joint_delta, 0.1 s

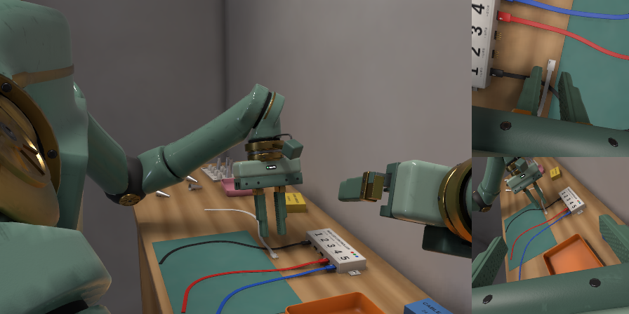R joints 48 35 -21 119 -111 84 -40, 486 -76 218, 14 92 -37, 95 -23 -23, 110. L joints 39 37 -14 112 126 -148 -174, 471 254 48, 0 -32 -95, -100 1 -1, 21. Torso joints 225. Camera 184 -483 403, 28 92 -27, 96 -29 0

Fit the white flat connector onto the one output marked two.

L475458524489483466499500
